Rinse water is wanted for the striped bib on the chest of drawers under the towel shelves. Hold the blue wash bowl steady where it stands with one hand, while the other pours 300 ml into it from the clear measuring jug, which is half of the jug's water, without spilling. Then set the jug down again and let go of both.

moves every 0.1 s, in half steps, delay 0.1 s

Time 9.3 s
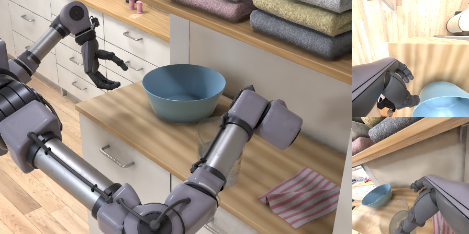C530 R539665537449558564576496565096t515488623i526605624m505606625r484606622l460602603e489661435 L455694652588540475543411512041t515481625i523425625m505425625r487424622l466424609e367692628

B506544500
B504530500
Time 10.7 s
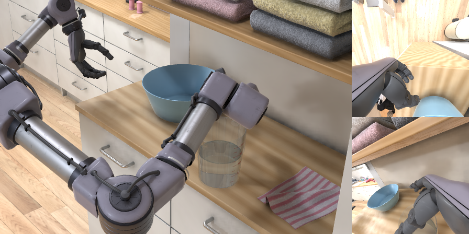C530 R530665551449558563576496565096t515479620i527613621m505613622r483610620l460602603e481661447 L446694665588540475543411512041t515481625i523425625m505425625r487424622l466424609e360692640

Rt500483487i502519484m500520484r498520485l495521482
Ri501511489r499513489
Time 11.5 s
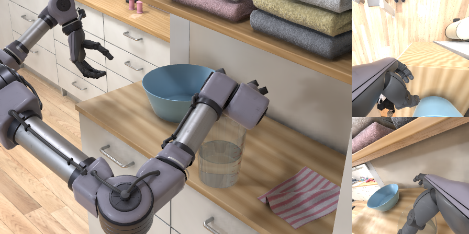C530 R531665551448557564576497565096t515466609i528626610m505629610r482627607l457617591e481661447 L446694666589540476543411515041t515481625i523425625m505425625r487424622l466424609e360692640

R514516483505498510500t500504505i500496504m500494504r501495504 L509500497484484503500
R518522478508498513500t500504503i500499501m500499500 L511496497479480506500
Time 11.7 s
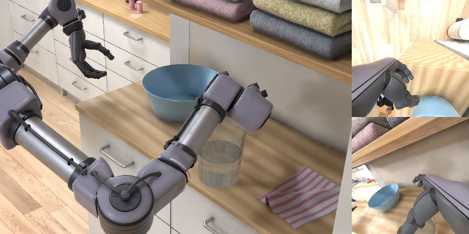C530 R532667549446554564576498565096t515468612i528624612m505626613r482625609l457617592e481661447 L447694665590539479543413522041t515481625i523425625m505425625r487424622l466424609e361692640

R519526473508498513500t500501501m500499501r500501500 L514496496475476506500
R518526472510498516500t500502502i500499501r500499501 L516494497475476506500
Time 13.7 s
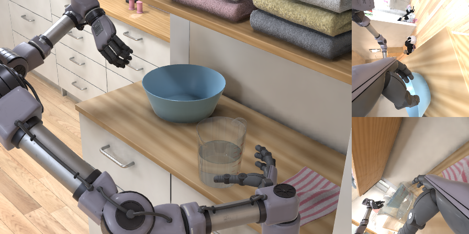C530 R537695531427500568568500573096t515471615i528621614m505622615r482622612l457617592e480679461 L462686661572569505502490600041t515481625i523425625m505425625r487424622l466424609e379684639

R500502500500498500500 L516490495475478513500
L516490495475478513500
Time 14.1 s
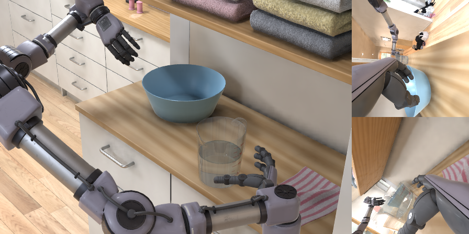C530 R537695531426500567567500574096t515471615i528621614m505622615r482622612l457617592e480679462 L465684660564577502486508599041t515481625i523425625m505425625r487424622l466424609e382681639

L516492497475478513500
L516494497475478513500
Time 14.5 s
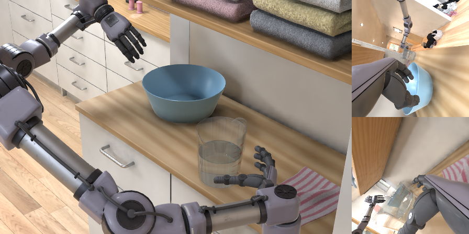C530 R537695531426500567567500574096t515471615i528621614m505622615r482622612l457617592e480679461 L468683659555583497469524592041t515481625i523425625m505425625r487424622l466424609e384680639

L516498495475478513500
L516502497475478513500
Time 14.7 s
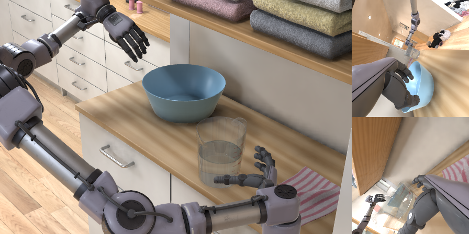C530 R537695531426500567567500574096t515471615i528621614m505622615r482622612l457617592e480679461 L470683658551586493460531586041t515481625i523425625m505425625r487424622l466424609e385680639

L518502497474480515500
L518506497474480515500
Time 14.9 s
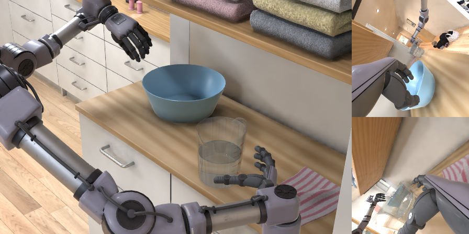C530 R537695531426500567567500574096t515471615i528621614m505622615r482622612l457617592e480679461 L471683658547587488452537580041t515481625i523425625m505425625r487424622l466424609e386679638

L518506497474478515500
R500500500 L516510497477478513500
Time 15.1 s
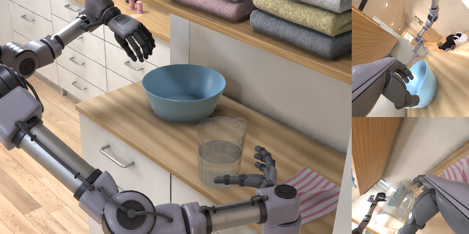C530 R537695531426500567567500574096t515471615i528621614m505622615r482622612l457617592e480679461 L473684658543589483443541571041t515481625i523425625m505425625r487424622l466424609e386679638

L514512496477480513500
L513512498479482512500
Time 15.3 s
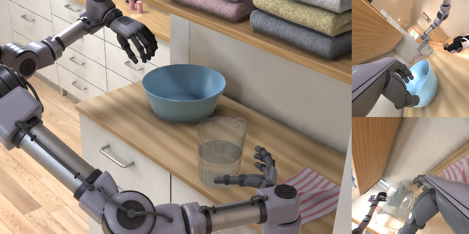C530 R537695531426500567567500574096t515471615i528621614m505622615r482622612l457617592e480679461 L475685657540589479436544563041t515481625i523425625m505425625r487424622l466424609e387679637

L511510497484486510500
L507508498487490506500
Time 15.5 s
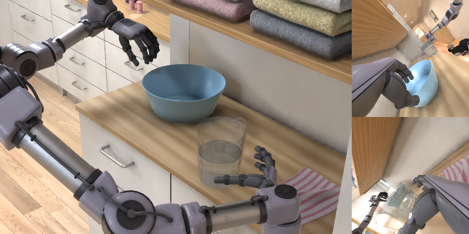C530 R537695531426500567567500574096t515471615i528621614m505622615r482622612l457617592e480679461 L476686657538589475431545557041t515481625i523425625m505425625r487424622l466424609e387679637

L504504499492494504500
hold
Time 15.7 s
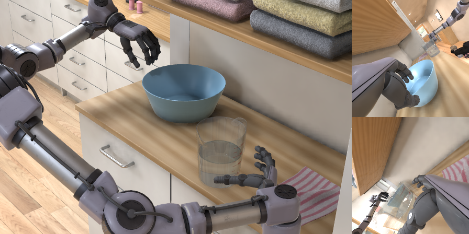C530 R537695531426500567567500574096t515471615i528621614m505622615r482622612l457617592e480679462 L476687656537589473429546553041t515481625i523425625m505425625r487424622l466424609e387679637

hold
L500500500500500500500
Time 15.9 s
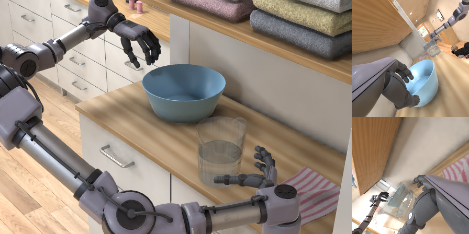C530 R537695531426500567567500574096t515471615i528621614m505622615r482622612l457617592e480679462 L476687656537589473429546553041t515481625i523425625m505425625r487424622l466424609e387679637

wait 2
R498500508 L503504499
R494502517 L503512497
R489506528 L506520496499500502500
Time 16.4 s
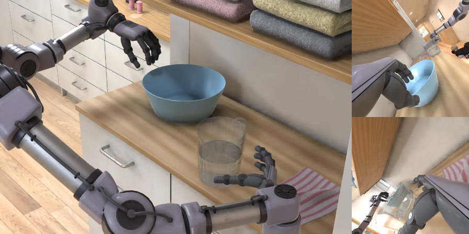C530 R537695532426500567567500574096t515471615i528621614m505622615r482622612l457617592e480679462 L477688656537589473429546553041t515481625i523425625m505425625r487424622l466424609e387680636

R486508536502500501500 L510526495
R484508541 L512526495
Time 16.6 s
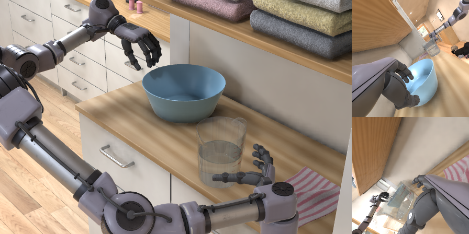C530 R536696535426500567567500574096t515471615i528621614m505622615r482622612l457617592e479681463 L477690656536589473428545553041t515481625i523425625m505425625r487424622l466424609e388680636

R481506544 L511528493
R480504542 L511526493
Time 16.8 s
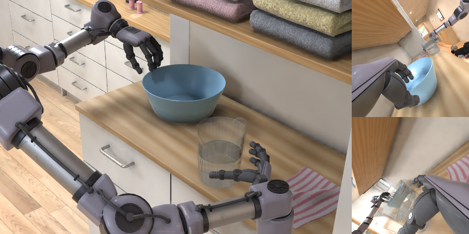C530 R534697540426500567567500574096t515471615i528621614m505622615r482622612l457617592e478683464 L479693655536589473428545553041t515481625i523425625m505425625r487424622l466424609e388680635

R482504536t500501501m500499501r500498501l500499501 L509522492t500498500i500501500m500501500r500501500
R484502529t500505503i500497503m500495504r501495504l501496504 L508518494t500494500i500504500m500504500r500505500l501504500
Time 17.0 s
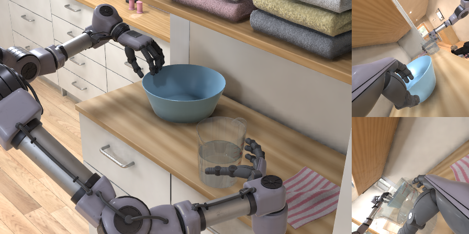C530 R532697544426500567567500574096t515471615i528621614m505622615r482622612l457617592e477685464 L480696654536589473428545553041t515481625i523425625m505425625r487424622l466424609e389681634

R486502523t500506502i500496503l501495504 L505516497i500505500m500505500
R491500516i499496504m500494504r501495504l501495504 L503510497t500495500i500505500m500505500r500505500l501504500
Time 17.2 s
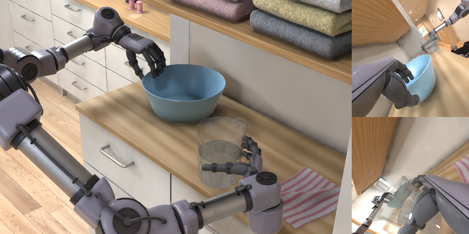C530 R530698547426499567567500574096t515473617i528620615m505620617r483619614l458614594e476686465 L481697654536589473428545553036t515478625i523427625m505427625r487427622l466426609e389681634

R494500513i499495504m500494504r501494504l501495504 L503506497t500495500i500505500m500505500r500505500l501504500
R498500506i499495504m500494504r501494504l501496503 L503504499t500495500i500505500m500505500r500505500l501505500
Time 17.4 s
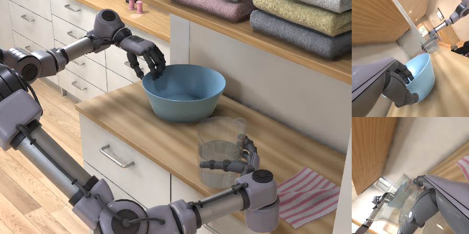C530 R529698549426499567567500574096t515477618i527618617m505617620r483616616l458611597e476686465 L481698653536589473428545553030t515475625i523430625m505430625r487430622l467428609e389681633

Rt500502500i499492504m500494503r501494503l501495503 Lt500495500i500505500m500505500r500505500l501505500
R499500502t500505502i500497501m500494503r501494503l501495503 Lt500495500i500505500m500505500r500505500l501505500
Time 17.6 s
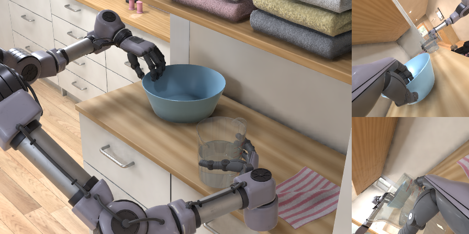C530 R529698549426500567567500574096t515478618i527615619m505613622r483612619l459608599e476687465 L481699653536589473428545553024t515472625i522433625m505433625r487433622l467431609e389681633

Rt500505503m500494503r501494502l501496503 Lt500495500i500505500m500505500r500505500l501505500
Rt500502501m500495502r500495502l501497503 Lt500495500i500505500m500505500r500505500l501505500
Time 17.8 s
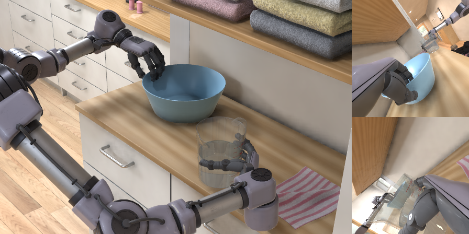C530 R529698549426500567567500574096t515480618i527613620m505610624r484609620l460605601e476687465 L481699653536589473428545553018t515469625i522436625m505436625r488436622l468434609e389681633

Rt500508503i500493503m500498500r500499500l501497502 Lt500495500i500505500m500505500r500505500l501505500
Rt500521505i499487505m500494500r500498501 Lt500495500i500505500m500505500r500505500l501506500
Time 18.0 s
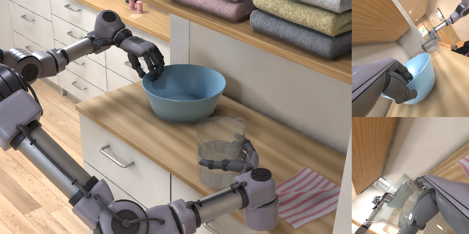C530 R529698549426500567567500574096t515480619i527613620m505609624r484607621l460603602e476687465 L481699653536589473428545553012t515466625i522439625m505439625r488439622l469437610e389681633

Rt500533505i499482505m500491500r500496501l500498501 Lt500495500i500505500m500505500r500505500l501506500
R500500500t500532505i499484504m500490501l500499500 Lt500495500i500505500m500505500r500505500l501506500
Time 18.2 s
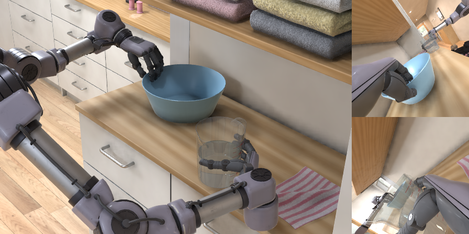C530 R529698549426500567567499574096t515482620i527611621m505609624r484607621l460602603e476687465 L481699653536589473428545553006t515463625i521442625m505442625r488442622l469441610e389681633

Ri499483504r500495501 Lt500495500i500501500m500505500r500506500l501506500
Ri499484504 Lt500495500i500499500m500505500
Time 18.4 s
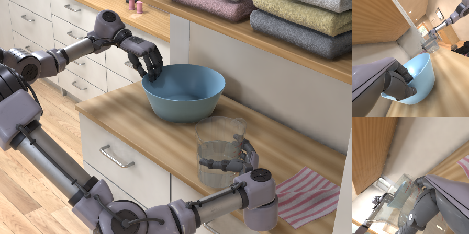C530 R529698549426500567567499574096t516483620i526610621m505609624r484607621l460602603e476687465 L481699653536589473428545553001t515461625i521444626m505445625r489445622l470444610e389681633

Ri499484504 Lt501489496i500506498m500502499r500504500l500502499
Lt503477489i499512495m500504496r500504498l500503499
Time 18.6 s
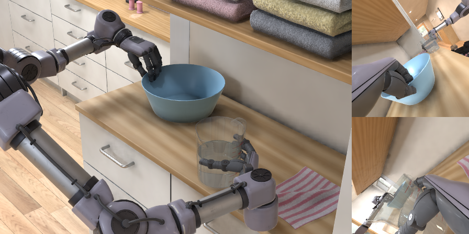C530 R529698549426500567567499574096t516483621i526610621m505609624r484607621l460602603e476687465 L481699653536589473428545553000t515460625i521443626m505446626r489448622l471446610e389681633

Lt504468482i499518492m500508494r500506497l500503499
Lt504469483l499501500
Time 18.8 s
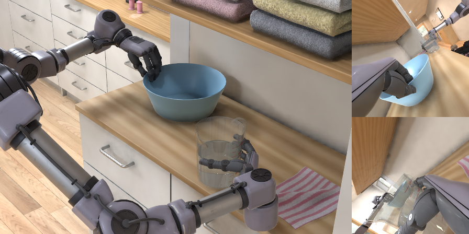C530 R529698549426500567567499574096t516483621i526610621m505609624r484607621l460602603e476687465 L481699653536589473428545553000t515458624i521445625m505446625r489449622l471447609e389681633

Rt498529504i499484505m500489502 Lt504470484m500508496r500504498l499501500
Ll499501500
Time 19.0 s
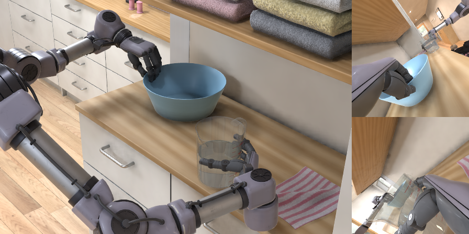C530 R529698549426500567567499574096t516483621i527611621m505609624r484607621l460602603e476687465 L481699653536589473428545553000t515457624i521445625m505447624r489449621l471448609e389681633

Ll499501500
Rt498528503i499483505l499500500 Ll499501500
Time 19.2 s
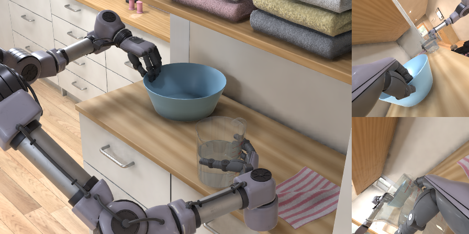C530 R529698549426500567567499574096t516483621i527611621m505610624r484607621l460602603e476687465 L481699653536589473428545553000t515457624i521445625m505447624r489449621l471448609e389681633

Ri500483505 Ll499501500
Rt497527503i500482505l499499500 Ll499502500
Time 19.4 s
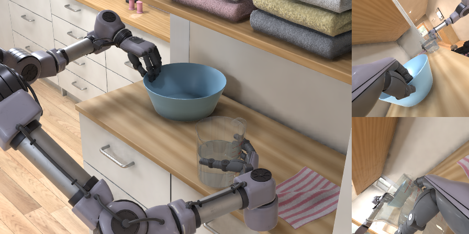C530 R529698549426500567567499574096t516484621i527611621m505610624r484608621l460602603e476687465 L481699653536589473428545553000t515457624i521445625m505447624r489449621l471448609e389681633

Ri499482505m500487501r500494502l499498501 Ll499502499
Ri500482505l500497501 Ll499502499
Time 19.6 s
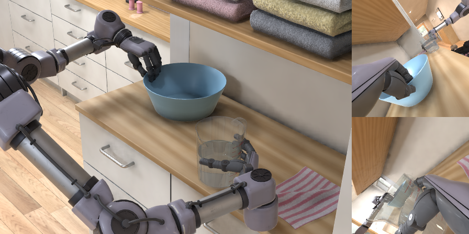C530 R529698549426500567567499574096t515484621i527612621m505610624r484608621l460603603e476687465 L481699653536589473428545553000t515457624i521445625m505447624r489449621l471448610e389681633

R500494500t498526503i500482505r500493502l500497501 Ll499502499
R500486500i500482505m500487502r501492502l499497501 Ll498500500
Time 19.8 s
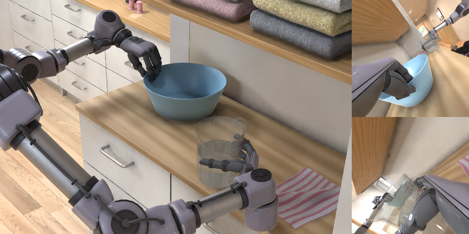C530 R529698549426500567567499574096t515484621i527611621m505610623r484608621l460602603e476687465 L481699653536589473428545553000t515458624i521445625m505447624r489449621l471448609e389681633

R502468501500500500500i500482505l499498501 Li499518493l498500500
R505450504499502497500i500482505l499498501 Lt504471485l498500500
